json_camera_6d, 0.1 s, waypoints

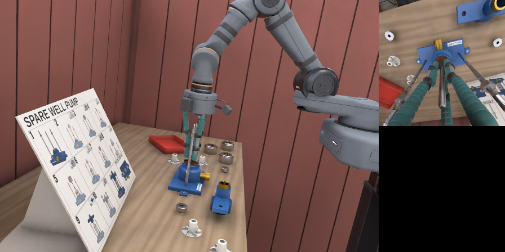R 9 89 1014, -13 96 23, 37 26 -89, 18. Base. Camera 410, 13 -96 -23
{"arm": {"position": [0.009, 0.089, 1.014], "rotation": [0.922, 0.033, 0.387, 0.365, 0.261, -0.894], "gripper": 0.018}, "base": [0.000, 0.000, 0.000]}

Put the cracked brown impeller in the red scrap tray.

{"arm": {"position": [0.009, 0.088, 1.014], "rotation": [0.922, 0.033, 0.387, 0.366, 0.258, -0.894], "gripper": 0.011}, "base": [0.000, 0.000, 0.000]}
